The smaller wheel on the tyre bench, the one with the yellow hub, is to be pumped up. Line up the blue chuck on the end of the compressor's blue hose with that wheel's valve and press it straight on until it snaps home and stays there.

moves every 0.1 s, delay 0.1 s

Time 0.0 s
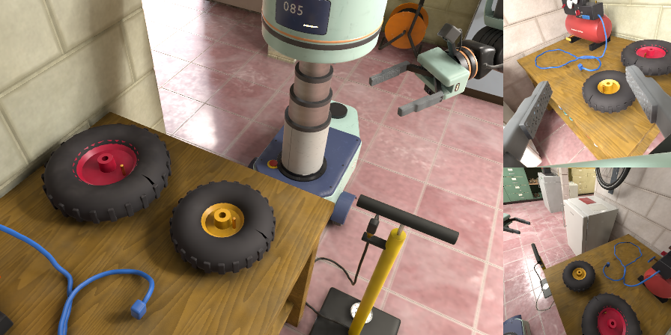C546 R566610400408519465463496593080e615511454

hold
R500502500
R500507500e500508500
R500516500e500516500
R500525501e500525500
R500532501e501532499
R500534501e501534499
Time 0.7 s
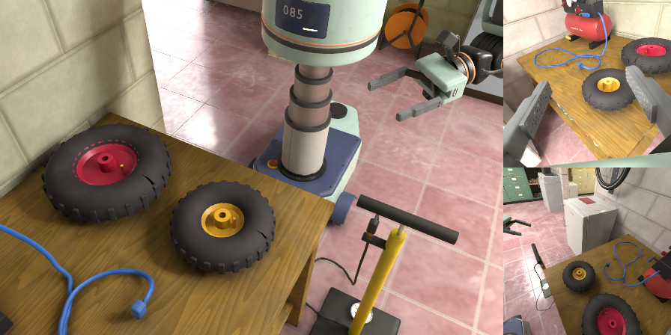C546 R566615400408519465463496593080e616517454

R500534500e501534499
R500531500e500532500
R500530500e500531500
R500530500e500530500
R500528500e500529500
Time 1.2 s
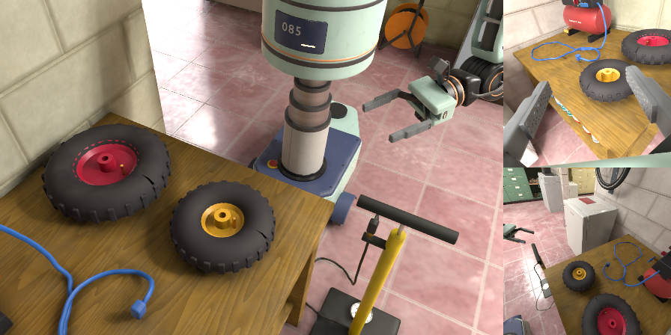C546 R566628400408519465463496593080e616530454

R500527500e500528500
R500527500e500527500
R500524500e499525501
R500518500e499519502
hold
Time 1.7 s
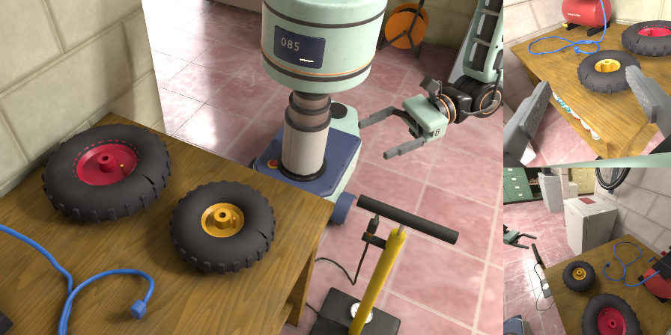C546 R566639400408519465463496593080e616540454

hold
hold
hold
R487502494501498499472
R472503486503496498500
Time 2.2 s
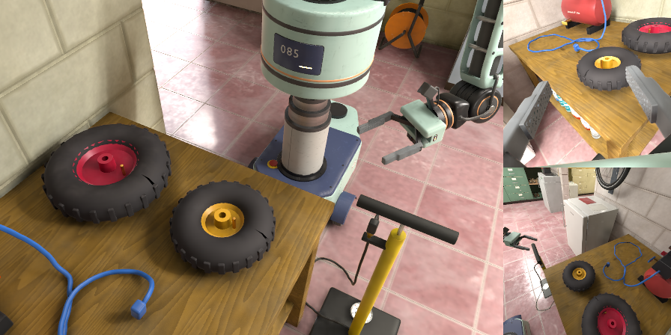C546 R565640400409519464463496593080e615541454

R454505476505493497500
R442507470506491496500
R436509467506489496500
R433510466507489496500
R432511466507489496500
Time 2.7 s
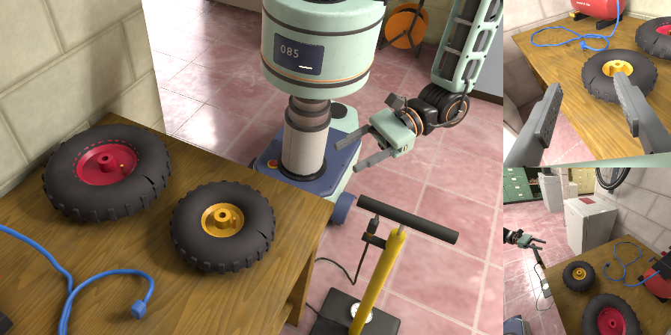C546 R545643389414525456453491588052e606539448

R432511466507489496500
R431512467507489495500
R432514467507488495500
R432515468507488495500
R432516468507488495500
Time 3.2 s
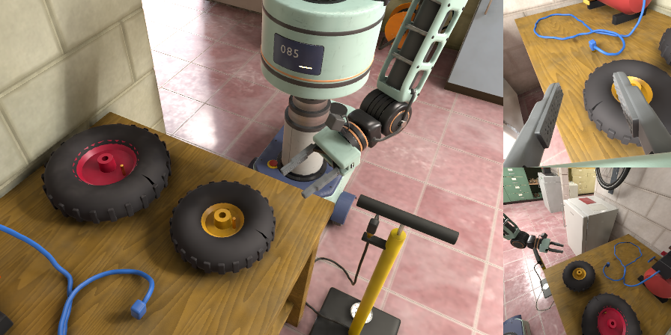C546 R519648376423534447440487579052e590541439

R432517468507489496500
R432518467507489496500
R433520467507489496500
R434521467507488495500
R435523467507488495500
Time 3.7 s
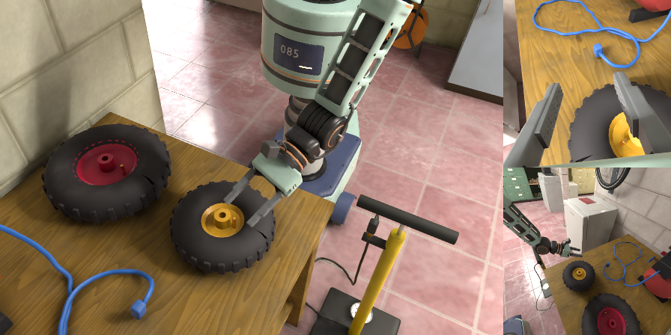C546 R496654365432543441430483569052e573545433

R436525467507488495500
R437528466507488495500
R438530466507488496500
R441534465507489496500
R446537465506489496500e418542510
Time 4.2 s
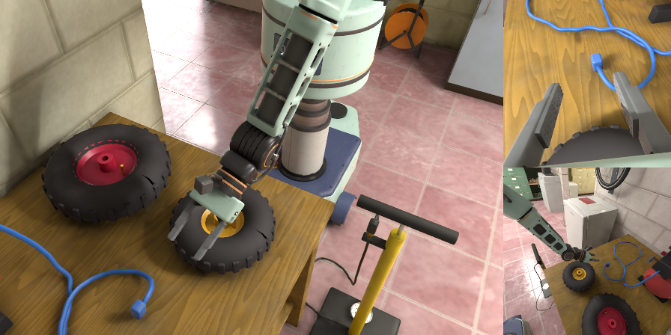C546 R472665352444553436419482556052e546554430

R454537467505492497500e425548512
R462535471
R472529477501497499500
R483524482e472539510
R491516488
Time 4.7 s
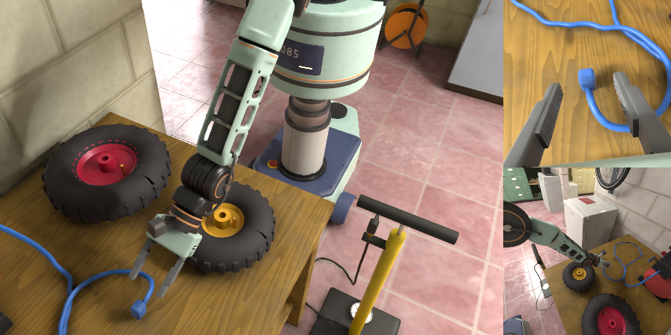C546 R456678341451558435414481548052e522571433

hold
hold
hold
R500500500
hold
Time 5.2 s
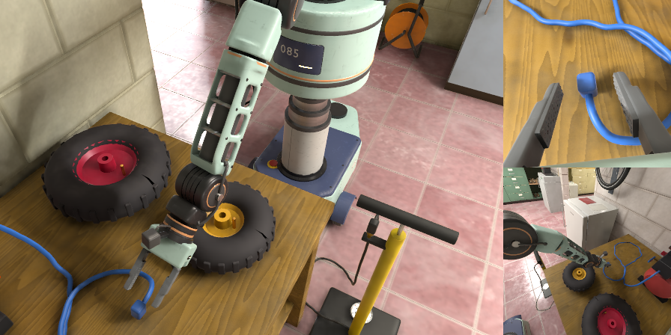C546 R454682339452558434414482547052e517578435

R499501499
R496507497499500499500
R493515493
R490522490
R489525488
R490523489
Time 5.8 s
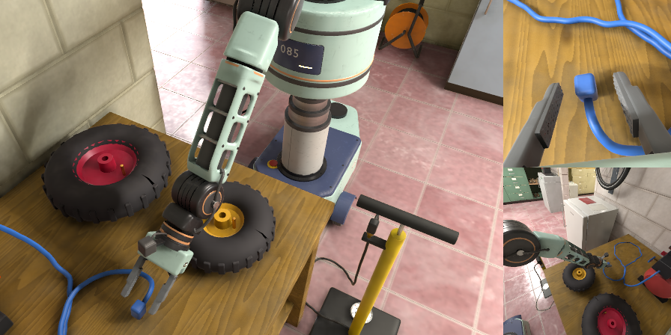C546 R452686337452558434414483548052e516584435

R494519490
R498512493
hold
hold
R500500500500500500460
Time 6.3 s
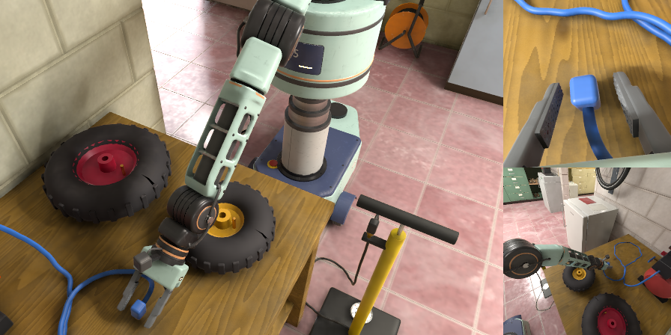C546 R450692334452558434414483548052e517600438

R500500500500500499460
R500499500500500500460
R500499500
R501499500500500500460
R501499500500500500469
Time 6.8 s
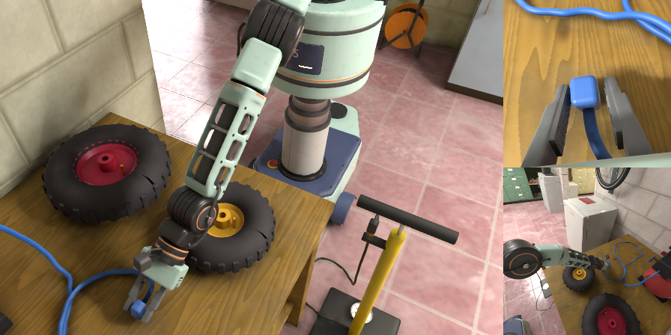C546 R450692334452558434414483548021e517600438

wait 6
R500499501
hold
hold
hold
hold
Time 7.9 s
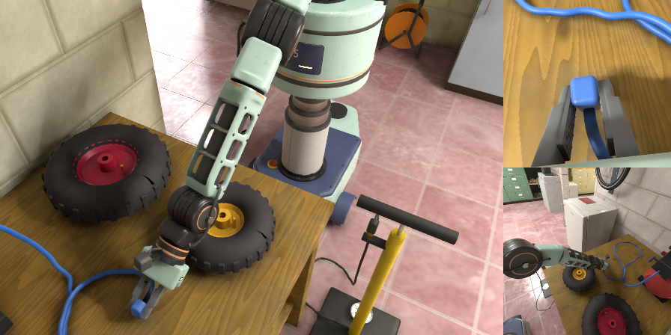C546 R450692334452558434414483548021e517599438

R500485501498503497500
R501470502497506494500
R503453505495509490500
R507446508495511488500
R510449511496510489500
R511457511497508491500
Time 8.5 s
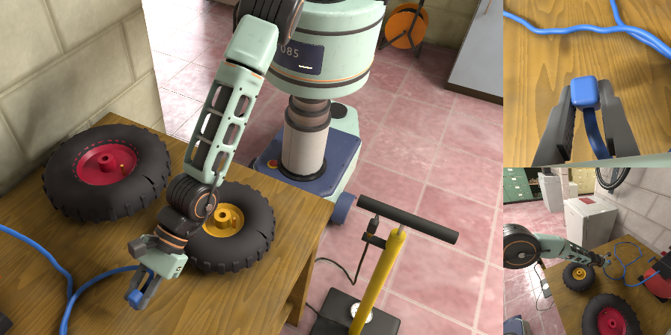C546 R450681335452559435417492555021e516584436

R509471509
hold
hold
hold
hold
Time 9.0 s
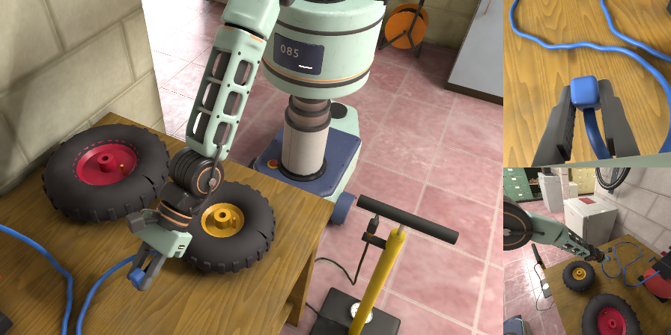C546 R453670338452561437420500560021e516568435

hold
R508496509500501500500
R518492520500502500500
R530489532500503500500e508458502
R539488542500503500500e513451503
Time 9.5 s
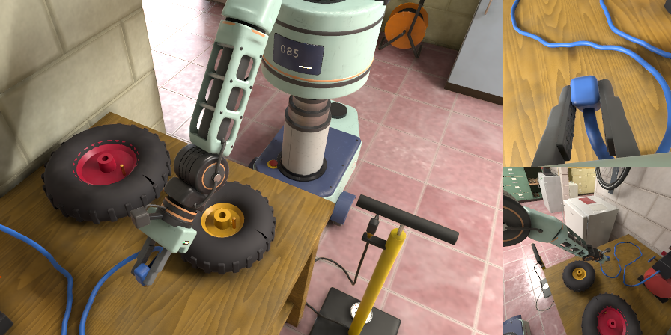C546 R457669342451561437421500562021e516561435

R545491547500503500500e517453503
R548493550500504500500
R550495551500504500500
R550498552500504500500
R548501552500504500500
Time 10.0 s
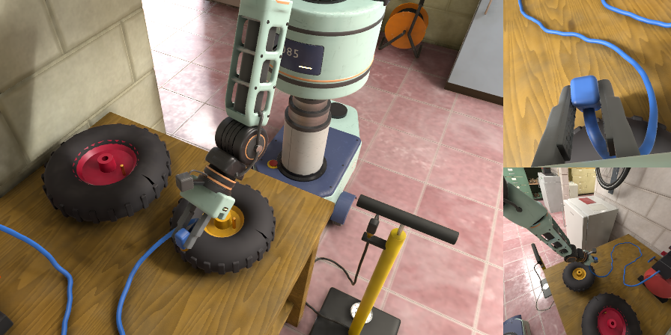C546 R473666358449561439424501565021e522548436

R546505550500504500500
R542508544
R536510538500503500500
R528511529
R521511522
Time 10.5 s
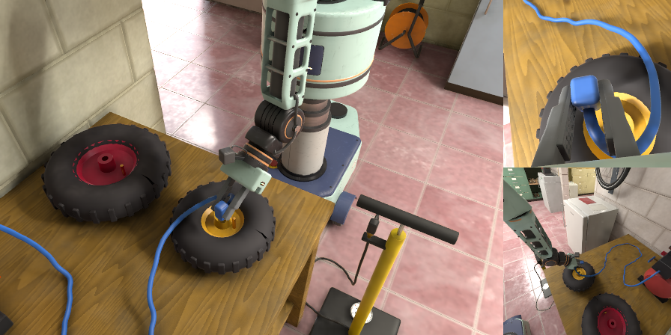C546 R490669376446561441427501568021e529541436

R513508513
hold
hold
hold
hold
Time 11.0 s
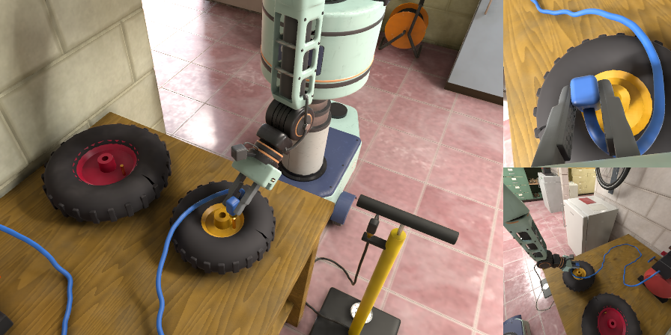C546 R494671379446561442427501568021e530542436

R500502500
R501504500
R501506500
R501506500
R500507500
R500508500
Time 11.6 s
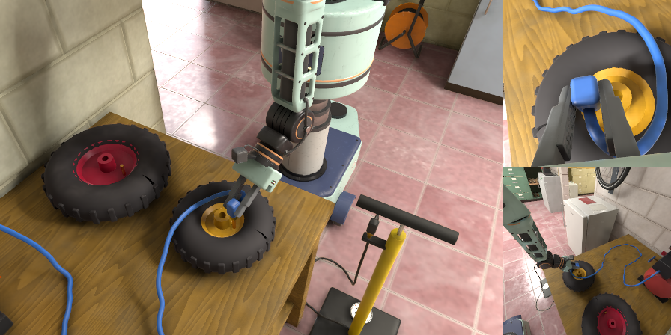C546 R494673379446561442427501568021e530544435

R500510500
R500514500
R500519500
R500523500501500500500
R500523500
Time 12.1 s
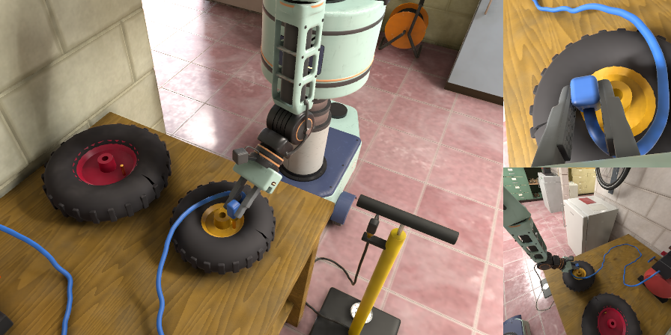C546 R494674379445560441427501569021e530546434

hold
hold
hold
R500514500501500499500
R500506500500500500500
R500501500
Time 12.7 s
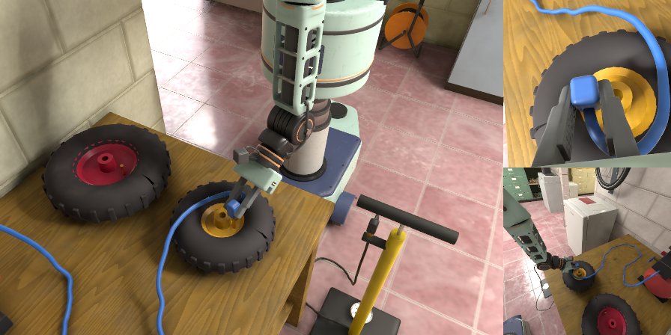C546 R494674379445558441427501569021e530546434

R500498501
R500497500
hold
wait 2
R500497501499500500539
hold
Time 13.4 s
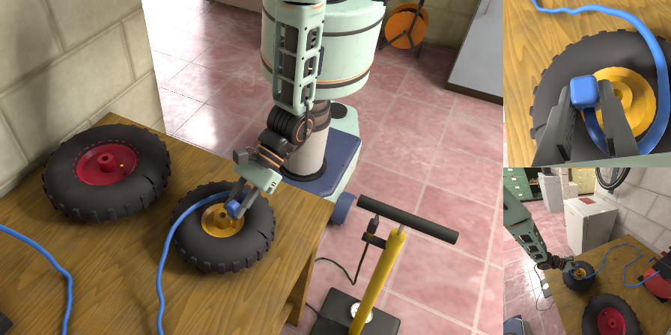C546 R494674379445559441427501569021e530545434

hold
hold
hold
hold
R501498501
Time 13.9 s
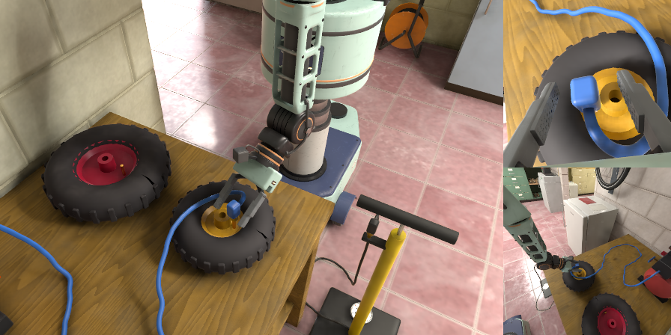C546 R494673379445559441427501569060e530545435

R502490502
R505479505
R508466508
R510457511
R510455512
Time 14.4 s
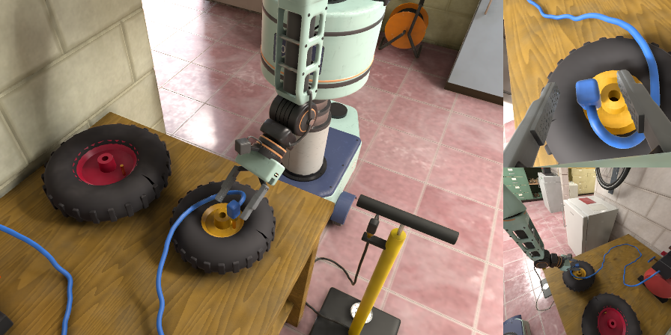C546 R496665381445559441427501569060e532537437

R510457512
R509463510
R508470508
R506480506
hold
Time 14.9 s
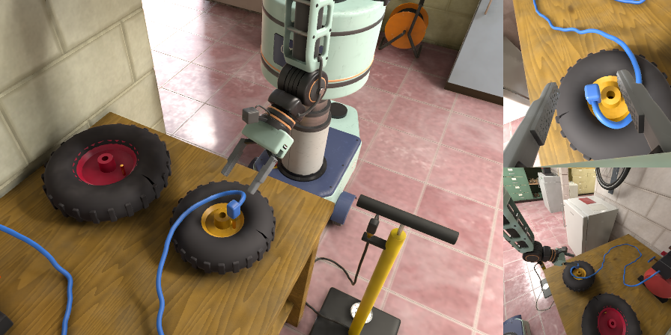C546 R499652385445559441427501569060e534525442

hold
hold
hold
hold
hold
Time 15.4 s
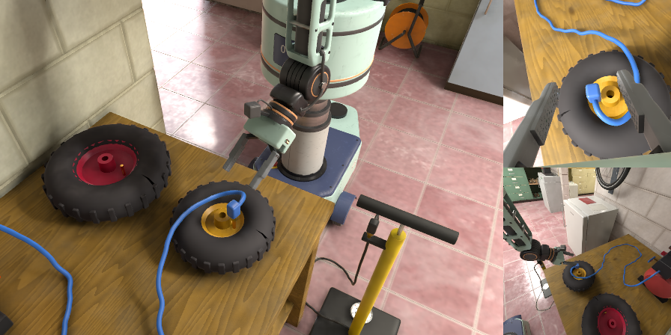C546 R499650385445559441427501569060e535523443

hold
hold
hold
hold
hold
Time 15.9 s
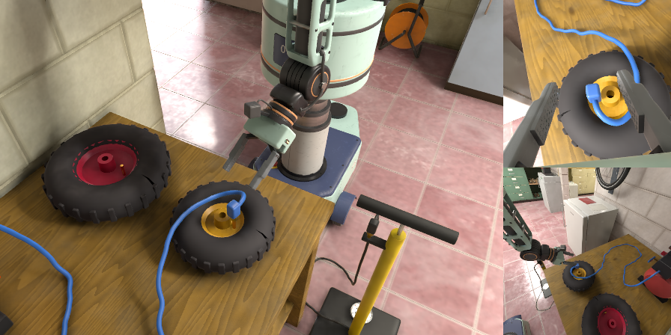C546 R499650385445559441427501569060e535523443

done
